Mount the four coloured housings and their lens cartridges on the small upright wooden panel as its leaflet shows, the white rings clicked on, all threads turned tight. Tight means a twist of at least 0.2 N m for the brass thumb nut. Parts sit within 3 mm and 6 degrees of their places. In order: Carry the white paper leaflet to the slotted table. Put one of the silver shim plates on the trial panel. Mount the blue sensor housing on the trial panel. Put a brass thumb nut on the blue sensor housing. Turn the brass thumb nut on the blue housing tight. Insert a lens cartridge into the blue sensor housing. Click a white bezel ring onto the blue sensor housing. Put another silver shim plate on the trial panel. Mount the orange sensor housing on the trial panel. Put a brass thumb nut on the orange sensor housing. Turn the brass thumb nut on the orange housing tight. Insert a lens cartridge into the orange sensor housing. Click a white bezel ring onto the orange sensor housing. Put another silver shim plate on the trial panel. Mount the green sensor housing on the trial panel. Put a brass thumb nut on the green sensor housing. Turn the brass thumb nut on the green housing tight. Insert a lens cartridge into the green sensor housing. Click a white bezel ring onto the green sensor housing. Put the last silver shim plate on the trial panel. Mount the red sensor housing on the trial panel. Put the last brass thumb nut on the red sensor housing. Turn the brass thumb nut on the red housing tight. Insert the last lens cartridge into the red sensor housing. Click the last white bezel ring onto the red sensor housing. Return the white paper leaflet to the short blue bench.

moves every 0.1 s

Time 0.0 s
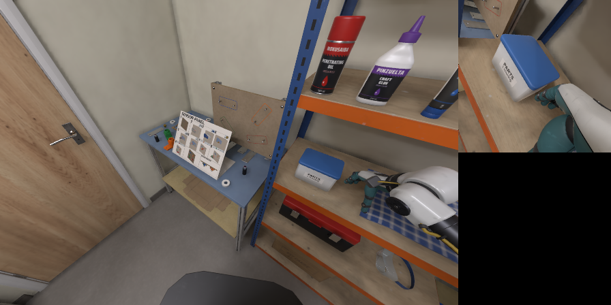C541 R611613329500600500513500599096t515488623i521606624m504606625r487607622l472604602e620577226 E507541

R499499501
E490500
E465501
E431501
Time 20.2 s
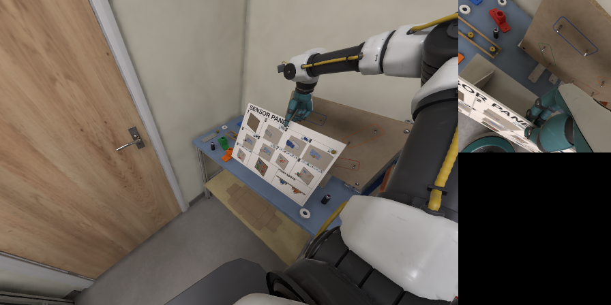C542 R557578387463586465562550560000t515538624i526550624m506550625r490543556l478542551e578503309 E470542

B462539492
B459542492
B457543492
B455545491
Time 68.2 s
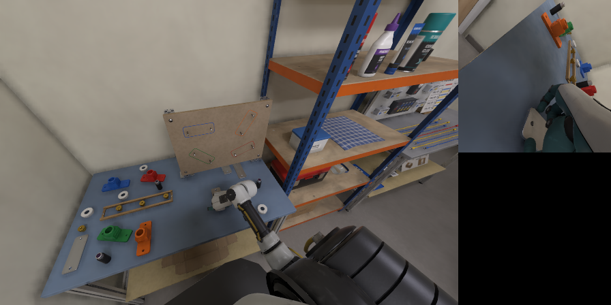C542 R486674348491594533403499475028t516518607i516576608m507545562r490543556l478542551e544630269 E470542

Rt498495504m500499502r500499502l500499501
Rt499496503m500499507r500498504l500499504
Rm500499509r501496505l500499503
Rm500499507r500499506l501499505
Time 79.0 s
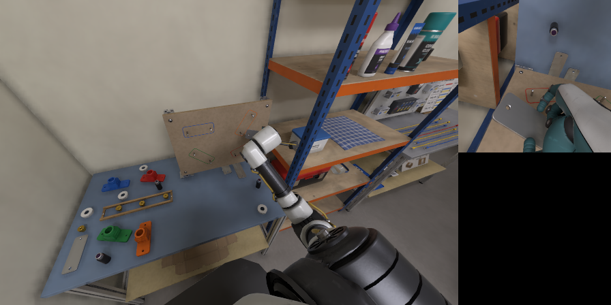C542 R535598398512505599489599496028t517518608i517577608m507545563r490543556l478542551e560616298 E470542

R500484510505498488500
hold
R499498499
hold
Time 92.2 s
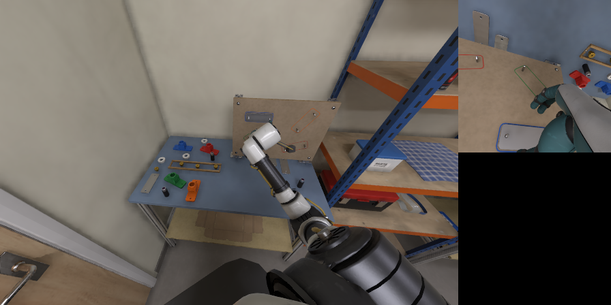C542 R541595402535499593466593514066t515505625i523585625m506586625r490540566l479539559e560614300 E470542

R513505485503513516500t501519499i500491500m500492499r500500498l500500498
R514507486502513516500t500502500i501500500m501500500r500500501l500500501
R515508488502513516500i500503500m500503500r500500501
R516508489502513515500
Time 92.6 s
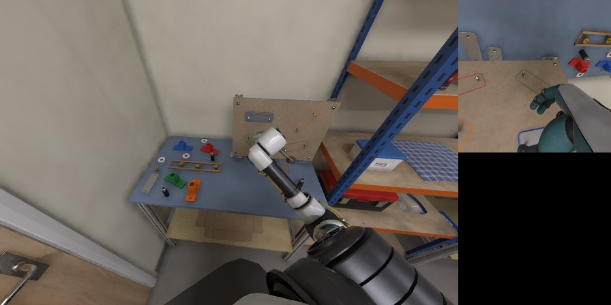C542 R548598397551506586450583524060t515510625i524584625m506585625r490540566l479539560e570612296 E470542

R516509491502514515500i500502500
R516511492501515515500
R516511494501515515500
R516512495501515514500
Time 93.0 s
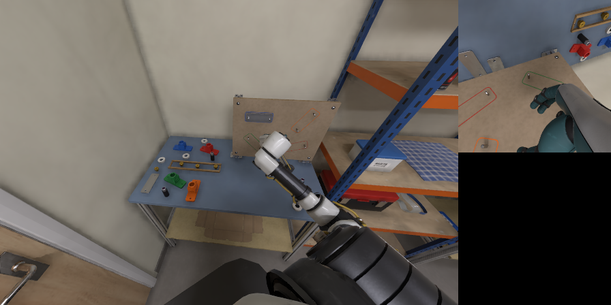C542 R555603393564516575440571536062t515508625i524585625m506586625r490540566l479539560e578608294 E470542

R515511497502515514500
R513510498502513512500
R507505499501508507500
R502502499
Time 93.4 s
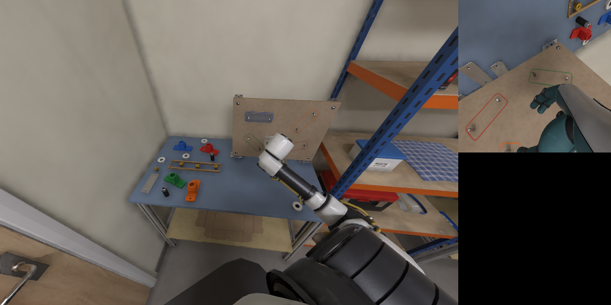C542 R560607392572524565437562546062t515508625i524585625m506586625r490540566l479539560e583604293 E470542

R499499499
R498498499500500500500
hold
B503500504
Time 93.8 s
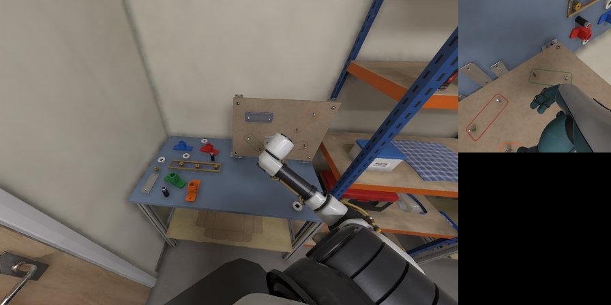C542 R560607392572525565437562546062t515508625i524585625m506586625r490540566l479539560e583604293 E470542

R499499500 B509501513
B517503524
B524504535
B532505546
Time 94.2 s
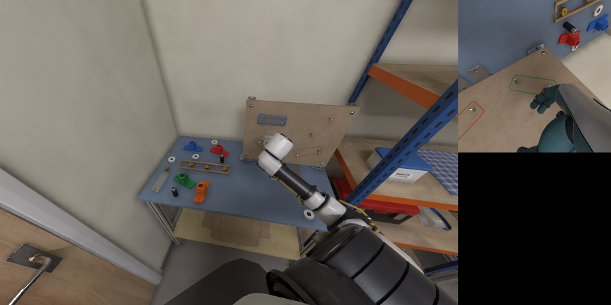C541 R559607393572525565437562546062t515508625i524585625m506586625r490540566l479539560e581605294 E470542

B538506555
B543508562
B546509567
B548509571
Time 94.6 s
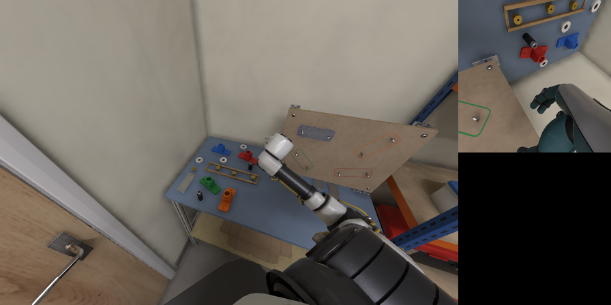C542 R559608392572525565437562546062t515508625i524585625m506586625r490540566l479539560e585605288 E470542

B548509572
B549510572
B546509567
B543508563
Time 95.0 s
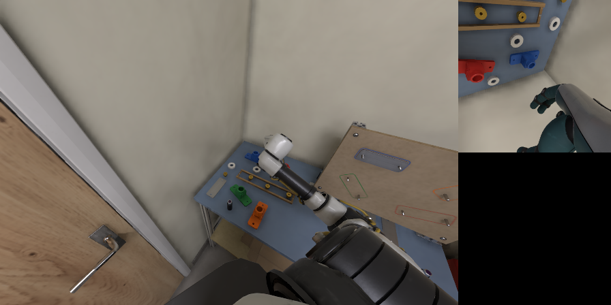C542 R560608392572525565437562546062t515508625i524585625m506586625r490540566l479539560e586604288 E470542

B538507556
B533506548
B525504537
B517502526
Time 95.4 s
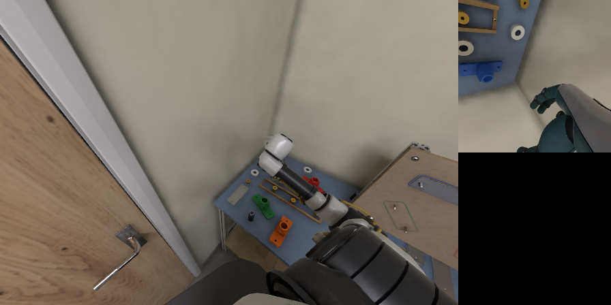C542 R560608392572525565437562546062t515508625i524585625m506586625r490540566l479539560e586604290 E470542

B510501514
hold
hold
hold
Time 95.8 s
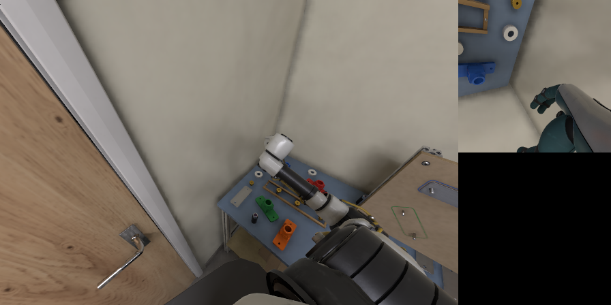C542 R560607392572525565437562546062t515508625i524585625m506586625r490540566l479539560e584604292 E470542

hold
hold
R503503501501506505500
R509508500502511510500
